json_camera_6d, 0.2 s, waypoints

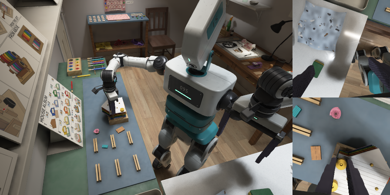R -209 80 1116, -3 75 66, -47 -59 65, 25. L 311 159 607, -3 76 65, -68 -49 54, 128. Base. Camera 912, 3 -76 -65
{"right": {"position": [-0.209, 0.080, 1.116], "rotation": [-0.882, 0.290, -0.372, -0.471, -0.592, 0.654], "gripper": 0.025}, "left": {"position": [0.311, 0.159, 0.607], "rotation": [-0.731, 0.429, -0.530, -0.682, -0.495, 0.539], "gripper": 0.128}, "base": [0.000, 0.000, 0.000]}

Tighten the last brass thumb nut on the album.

{"right": {"position": [-0.209, 0.080, 1.116], "rotation": [-0.998, 0.015, -0.059, -0.054, -0.660, 0.750], "gripper": 0.000}, "left": {"position": [0.311, 0.159, 0.607], "rotation": [-0.731, 0.430, -0.530, -0.682, -0.495, 0.539], "gripper": 0.128}, "base": [0.000, 0.000, 0.000]}
